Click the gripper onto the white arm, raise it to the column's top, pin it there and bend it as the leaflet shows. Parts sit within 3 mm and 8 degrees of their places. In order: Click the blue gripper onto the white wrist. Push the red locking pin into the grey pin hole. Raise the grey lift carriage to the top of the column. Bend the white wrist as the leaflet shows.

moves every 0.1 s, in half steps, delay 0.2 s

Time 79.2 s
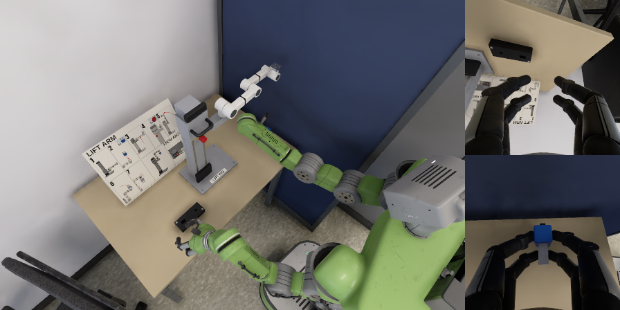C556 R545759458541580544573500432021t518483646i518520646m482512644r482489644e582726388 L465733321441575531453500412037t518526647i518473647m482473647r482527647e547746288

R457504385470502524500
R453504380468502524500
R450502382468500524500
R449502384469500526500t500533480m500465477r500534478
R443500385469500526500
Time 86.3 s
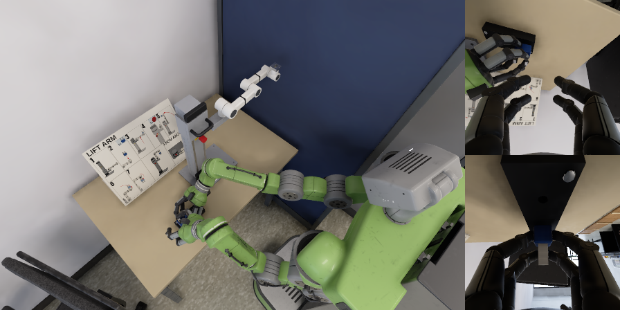C556 R454761348449564442575500434021t519483645i518520645m482512644r482488644e562726369 L456733329442575531453500412037t518526647i518473647m482473647r482527647e538746296

Rt500499499i500501499m500502499r500499499
Rt500495500i500505500m500507500r500493500
Rt500489501i500510501m500515501r500484502
Rt500491501i500508500r500486502
R506494502t500496501i500503500
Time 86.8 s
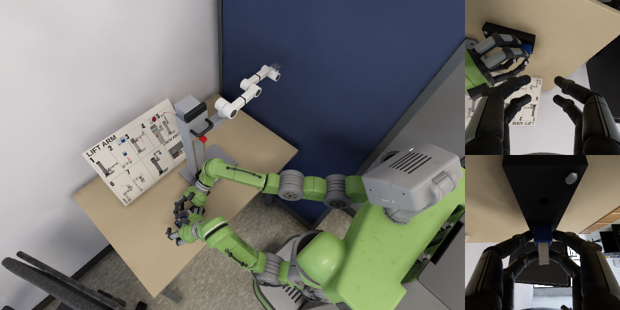C556 R454762348449564442575500434029t519478645i518523646m482517645r482485644e562726369 L456733329442575531453500412037t518526647i518473647m482473647r482527647e538746296

R510486506m500503501
R520474517m500501501
R526462526t499500500
R528458530r500499500
R528460527t500499500
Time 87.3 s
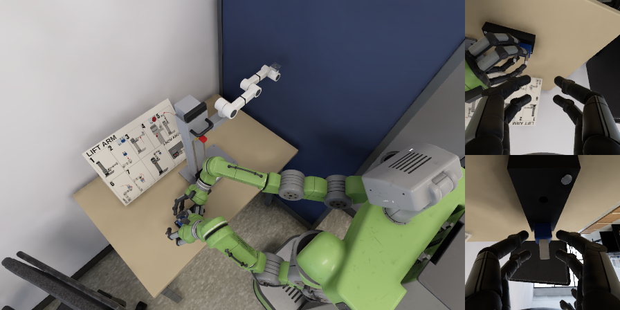C556 R456759349449564443575500433043t519471646i518530646m482530646r482471646e563727369 L456733329442575531453500412037t518526647i518473647m482473647r482527647e538746296

R520474517
R511484509
hold
hold
hold
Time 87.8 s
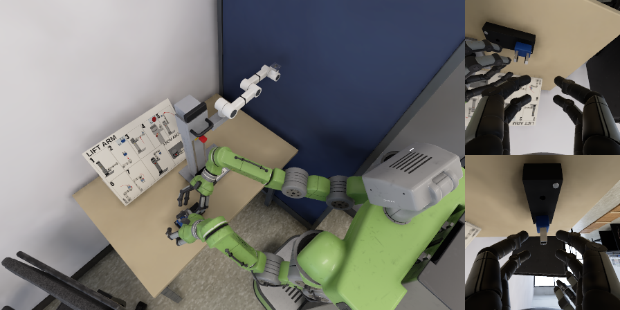C556 R461751355449564443575500433044t519470646i518530646m482530647r482470646e566727372 L456733329442575531453500412037t518526647i518473647m482473647r482527647e538746296

hold
B496500500
B484498500
B471497500
B466496500
B474497500
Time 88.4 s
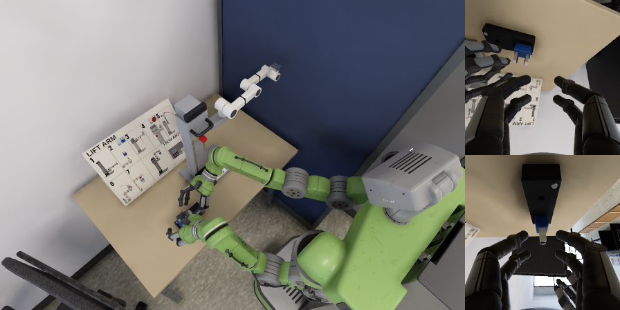C556 R462752354449564442575499434044t519470646i518530646m482530647r482470646e568727370 L457733329442575531453500412037t518526647i518473647m482473647r482527647e540746295

hold
hold
hold
hold
hold
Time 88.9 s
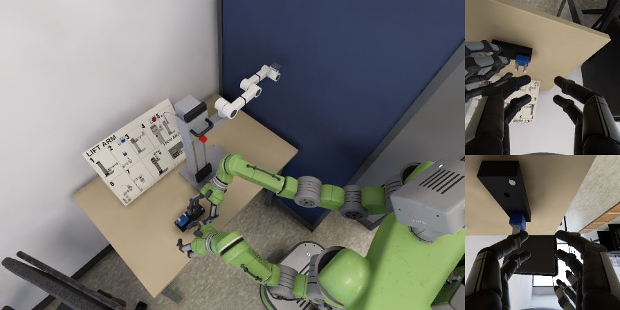C556 R471750346449564443575500434044t519470646i518530646m482530647r482470646e575726363 L466732320441575532453500412037t518526647i518473647m482473647r482527647e547746288

hold
hold
hold
hold
hold
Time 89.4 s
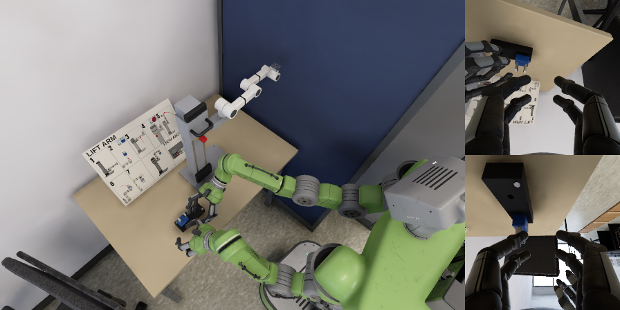C556 R470751346449564443575500434044t519470646i518530646m482530647r482470646e575727364 L466732321441575531453500412037t518526647i518473647m482473647r482527647e547746288

R508484498504502500500
R514468497509502501500
R522440495515504503500
R531416496521506501500
R536392499528508501500
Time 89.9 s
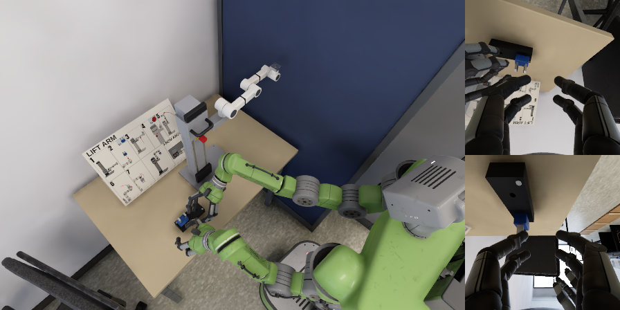C556 R471748347448565445574502433044t519470646i518530646m482530647r482470646e576727363 L465733321442575531453500412037t518526647i518473647m482473647r482527647e547746288

R539378506534510503500
R541370514538512503500
R540372523541512503500t500502500i500498500m500497500r500502500 L502498501
R535374534542512501500t500505500i500496500m500495500r500504500 L501494510502500504500
R533380545544514502500m500495500 L500488522506502509500
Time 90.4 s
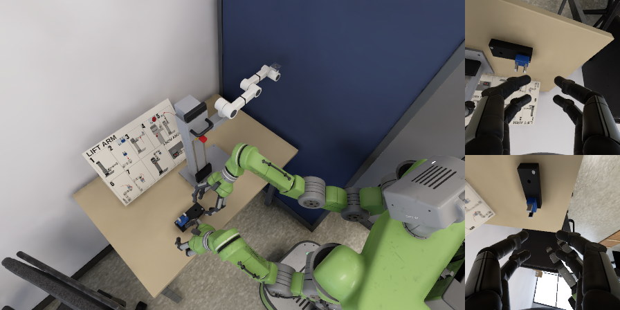C556 R479722348443575467568522430044t519470646i518530646m482530647r482470646e578718358 L465733321442575531453500412037t518526647i518473647m482473647r482527647e547746288

R528382556547514501500t500504500i500496500r500504500 L496478543513504518500
R523390567548514502500t500506498i500491498m500491497r500509498 L494468561517506525500
R519396578550516504500t500501500i500499500m500499500r500501500 L497460579523508531500
R515408588550516504500t500504499i500495499m500494498r500505499 L502454589527510536500t500503500i500498500m500498500r500502500
R509420594550516504500t500498501i500503501m500503501r500497501 L509448594529510540500
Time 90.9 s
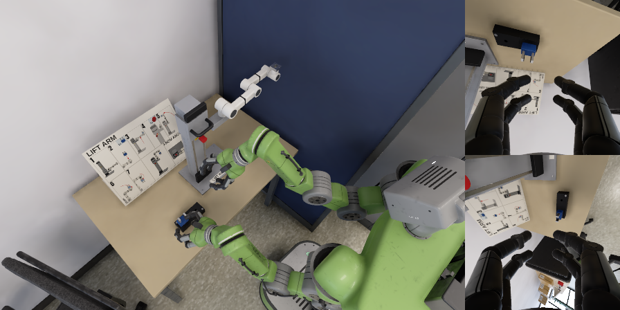C556 R486694360440580501560547435034t519475646i518525646m482524647r482475646e576699353 L464730328436568537451501413037t518526647i518473647m482473647r482527647e546750290

R503436595547514504500i500502501m500503501r500498501 L515446595529510540500
R501454579538512503500 L522444595527510539500
R500470559529510502500 L529444595529512540500
R500486533 L536442592529512540500
R501492513508502503500 L542442594529510540500
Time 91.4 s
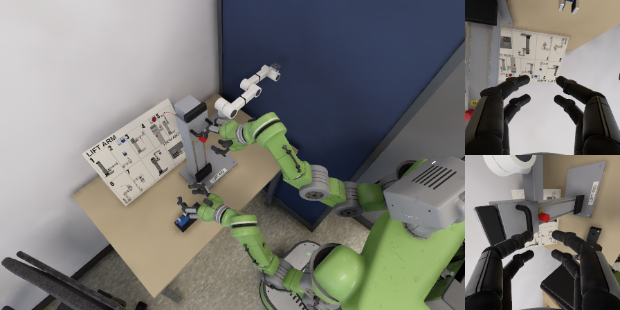C556 R488673386440568542551573454031t519476646i518523646m482523646r482477646e571692354 L465715354423531555443504418042t518529647i518471647m482471647r482529647e549760295

L551440595529510540500
L556442591527510539500
L559448583527510536500
L557454574523510534500
L545466555517508525500
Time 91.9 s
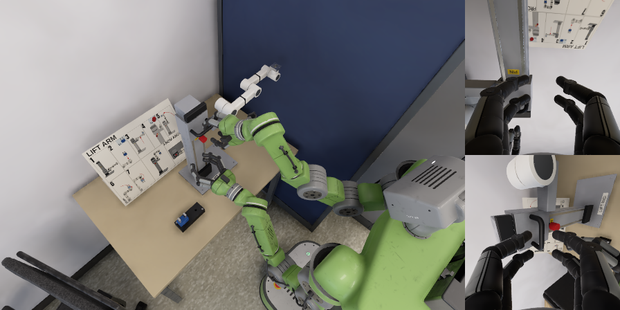C556 R487671390441564549549577459032t519476646i518524646m482524646r482476646e571692354 L476699378424490565435503424042t518529647i518471647m482471647r482529647e554766300

L529478536511504516500
L516490515
L507496504502502504500
hold
hold
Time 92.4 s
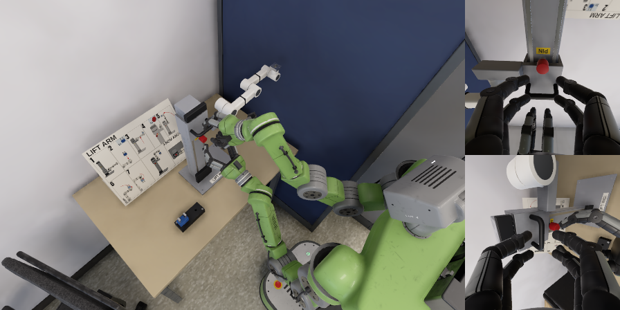C556 R487671390441564549549577459032t519476646i518524646m482524646r482476646e570693354 L485691391431468565431500427042t518529647i518471647m482471647r482529647e555767304

hold
L504498500
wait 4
R500502504
R495508508
R485516516
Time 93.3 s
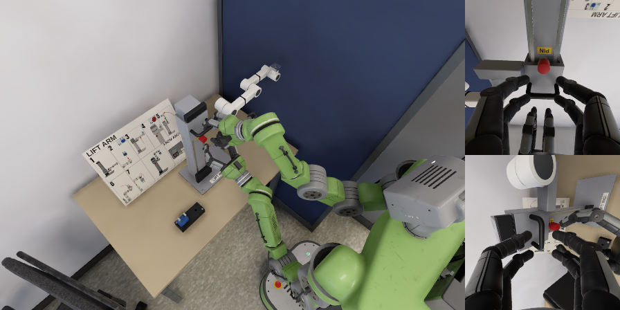C556 R487671390441564549549577459032t519476646i518524646m482524646r482476646e570693354 L486691391432467566431500428042t518529647i518471647m482471647r482529647e556767304

R477524521t500502500i500498500m500498500r500502500
R472528525501500498500t500504500i500496500m500495500r500504500
R475526524t500504500i500496500r500504500
R482518517t500504500i500496500m500495500r500504500
R492512509t500504500i500496500m500495500r500504500 L503498499
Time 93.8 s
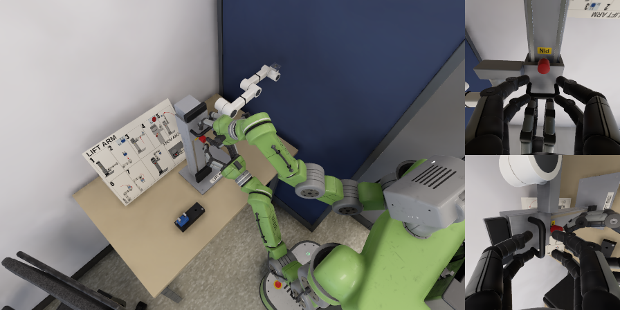C556 R482676395442565549550576459028t519478646i518522646m482522646r482478646e569694357 L486691391432467566431500428042t518529647i518471647m482471647r482529647e556767304

R498506503t500504500i500496500m500495500r500504500 L499496502
Rt500504500i500496500m500495500r500504500 L493496507500498500500
Rt500504500i500497500m500495500r500504500 L486496515498498499500
Rt500504500i500497501m500495500r500504500 L479498522
R504498500t500504500i500498501r500504500 L475496524498498499500
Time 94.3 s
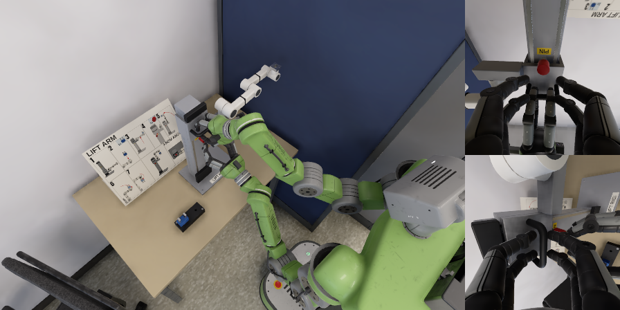C556 R479679397442565549550576459013t519484646i518514646m482514646r482484646e568694358 L485691392432467565431500428042t518529647i518471647m482470647r482529647e555767305

Rt500504500i500498501r500504500 L475496524t500497500i500504500r500497500
R504494500t500505498i500492497m500491497r500509497 L484498518498498499500t500491500i500510500r500491500
R503490499t500501500i500499500m500499500r500501500 L492498509t500488500i500513500r500488500
R503486499t500503499i500495498m500495498r500505498 Lt500487500i500513500r500488500
R504482498t500508497i500488495m500488494r500511495 Lt500494500i500507500r500494500
